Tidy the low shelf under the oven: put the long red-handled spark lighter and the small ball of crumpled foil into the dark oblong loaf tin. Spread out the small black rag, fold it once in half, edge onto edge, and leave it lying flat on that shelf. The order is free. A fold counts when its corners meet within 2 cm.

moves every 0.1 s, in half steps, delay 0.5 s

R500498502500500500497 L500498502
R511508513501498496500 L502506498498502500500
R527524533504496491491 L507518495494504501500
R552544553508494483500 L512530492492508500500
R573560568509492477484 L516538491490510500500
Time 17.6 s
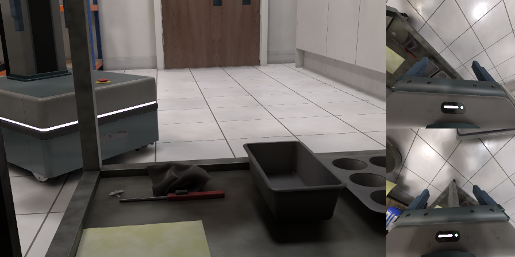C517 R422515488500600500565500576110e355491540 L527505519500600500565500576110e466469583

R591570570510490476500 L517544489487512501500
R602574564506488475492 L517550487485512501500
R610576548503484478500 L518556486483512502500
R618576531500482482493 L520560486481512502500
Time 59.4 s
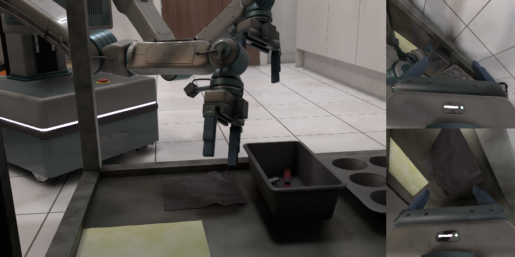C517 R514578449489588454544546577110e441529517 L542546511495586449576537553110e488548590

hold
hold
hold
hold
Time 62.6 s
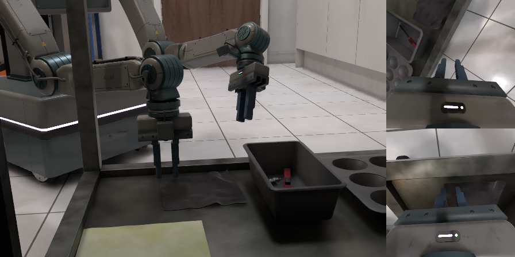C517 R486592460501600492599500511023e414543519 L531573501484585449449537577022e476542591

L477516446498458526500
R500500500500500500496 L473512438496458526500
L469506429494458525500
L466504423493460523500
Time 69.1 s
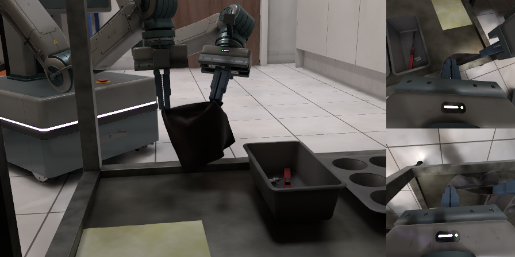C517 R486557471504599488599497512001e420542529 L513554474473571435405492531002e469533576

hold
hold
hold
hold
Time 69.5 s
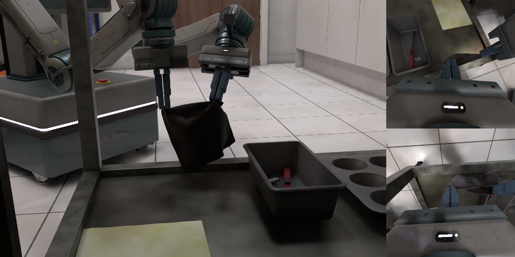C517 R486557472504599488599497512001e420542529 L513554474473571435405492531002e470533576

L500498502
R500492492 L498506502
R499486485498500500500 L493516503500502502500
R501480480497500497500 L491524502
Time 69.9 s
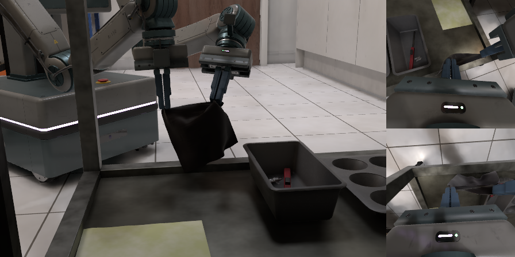C517 R486557472504599488599497512001e420542529 L513554474473571435405492531002e470533576

R499480477 L491526502501502504500
R500484484 L493518503
R500490490498500500500
hold
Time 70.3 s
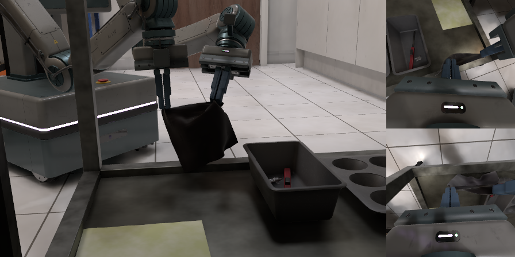C517 R486557471504599488599497512001e420542529 L513555474473571435405492531002e470533576

hold
hold
hold
hold
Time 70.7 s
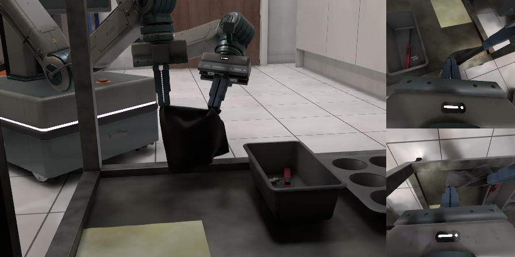C517 R486554468505599486599496512001e421541525 L512559474471571436406490532002e469534577

R498502500 L499504496
R497510495 L498514489
R496518491 L498524481
R495522487498502502500 L497530477
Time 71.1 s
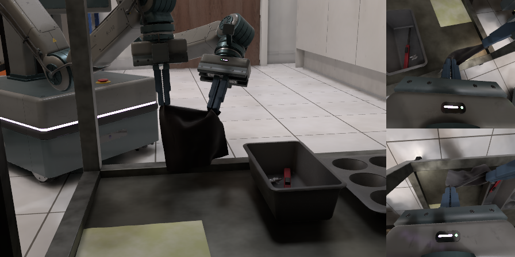C517 R486554467505599486599496512001e421541525 L511559474471571436406489532002e469534577

R498526481 L498532473498498500500
R499526475 L500532471
R501524469498502502500 L502528466498498498500
R503518462 L505522462498496498500
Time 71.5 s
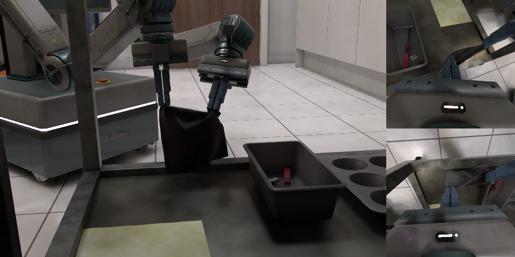C517 R486555467505599486599496512001e420541525 L511560473471571436406489532002e469534577

R503516458496502501500 L503516460
R504514456496500501500 L505514458498496498500
R503516458493500503500 L505516460
R503520460493500505500 L506518462498496498500
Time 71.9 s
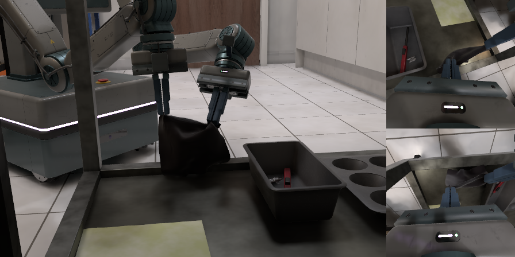C517 R486560464504599485599497511001e419542523 L511566468471570435406490531002e471531574

R505524462493502505500 L506520466498496498500
R505526462491502504500 L505522468498496498500
R504524466491502504500 L506520473498496498500
R502520474493500505500 L507516479
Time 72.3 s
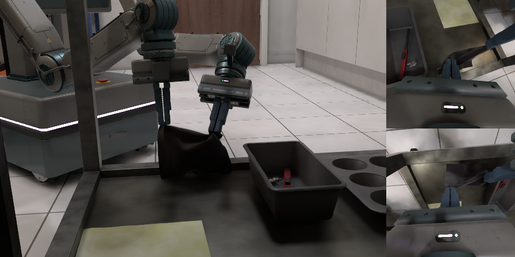C517 R486563458504599483599498510001e418541519 L512570463472570435405490530002e473527571

R502510484 L505508489498498498500
R502504492498500502500
R501498496 L500500500
hold
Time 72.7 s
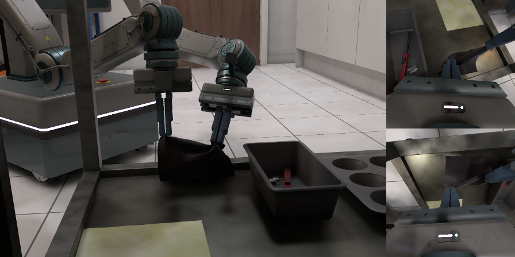C517 R487567451501598480600501510001e419539516 L513573456474570434404492528002e477520567

hold
hold
R500506500 L502500500498498498500
R500516498500500502500 L504504501498496498500
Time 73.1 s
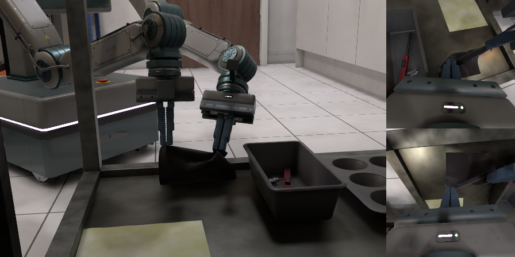C517 R488570448499597477600503509001e419538515 L513576453476570433404493527002e481513565

R500526498 L506512501497494495500
R503532497499502504500 L506516499497492495500
R502536498 L506518501497490493500
R503538503 L506520501497490493500
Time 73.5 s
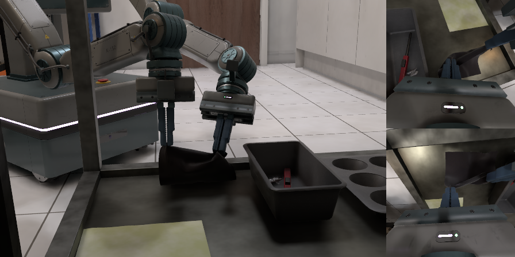C517 R488570448500597477600503509001e419538515 L513576453476570433404493527002e481513564

R502538511502500500500 L505520505
R502536519504500499500 L506520510499496496500
R501534525506500499500 L506520512500496498500
R500532529507500497500 L503520515
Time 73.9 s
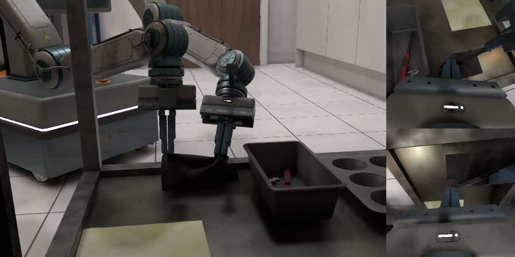C517 R488576447498597477600504509001e419538514 L514579453481569431403496523002e480514565

R499530533507500497500 L502518517
R498528534507500497500 L500518518
R498524534507500497500 L499518520
R498522534 L499516520
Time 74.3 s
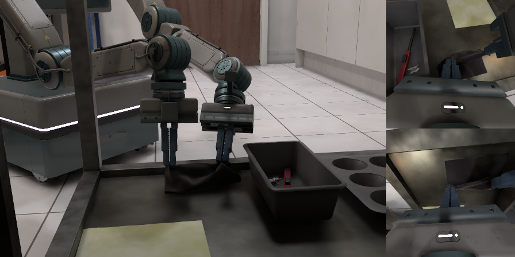C517 R489581449498598478600504509001e419538515 L515582453484569430402498520002e479516566

R497518532504502499500 L499514520
R497516530 L498512518
L499506512
hold
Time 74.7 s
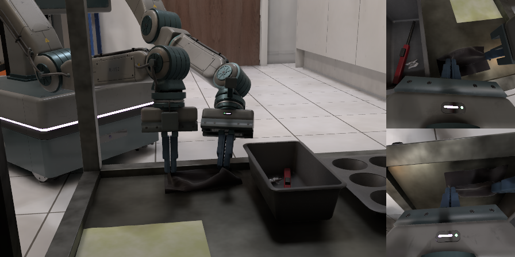C517 R489587454499598482600502509001e417540518 L516586456485570430402498519002e479518567

hold
R500498502
hold
hold
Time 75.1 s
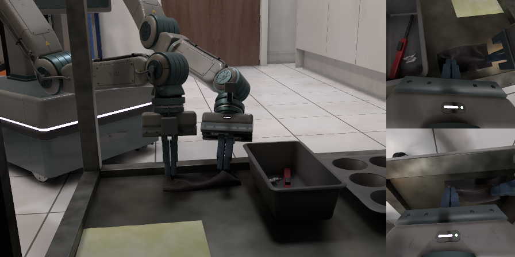C517 R488590459500599484600502508001e416543521 L516589459485570430402498519002e477523570

R503498505 L503496507498498498500
R506498510 L508496512497496495500
R509498512 L509498514497494495500
R508498510500500500526 L507498514497494495526
R506498508 L506498510
hold
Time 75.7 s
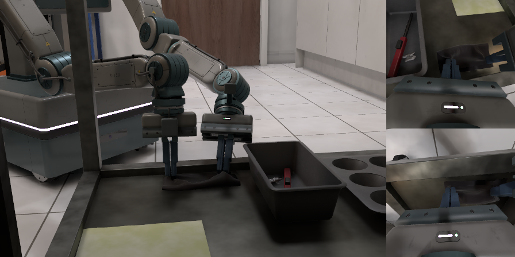C517 R488591460500599484600502508001e416543522 L516589459485570430402498519002e477523570

L502496502
hold
hold
hold
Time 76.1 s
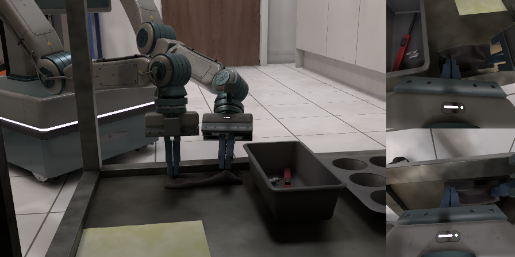C517 R490591462500599484600502508003e417543523 L517590461489569428401501516002e474529573

hold
hold
hold
R498494500 L498494502
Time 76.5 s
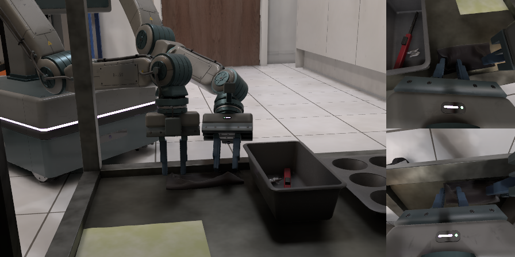C517 R490591462500599484600502508027e417543524 L517590462490569428401501515028e473529573

R498484500 L498484502
R498470500 L498470502
R498454500 L497454503502502502500
R498444502 L497444503
R498446502 L497444503501504504500
R498454502 L497454503
R498470500 L499470504
hold
